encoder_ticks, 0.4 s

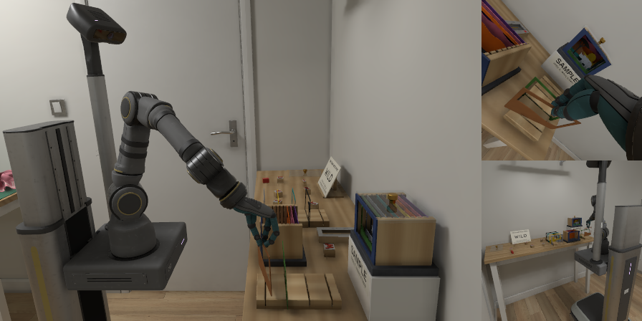R joints -30 12 -71 113 56 42 -74, 451 -194 939, 5 0 -100, 100 -1 5, 0, tips 12 33 105, 20 43 106, 5 47 105. Torso joints 456. Base. Camera 465 -865 1296, -8 97 -24, 100 7 -5
1711,2181,1235,3338,2686,2530,1204,0,12,33,105,20,43,106,5,47,105,456,0,0,2048

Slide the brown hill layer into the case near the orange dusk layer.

1654,2138,1189,3301,2589,2548,1293,0,13,36,105,20,44,105,5,46,104,456,0,0,2048
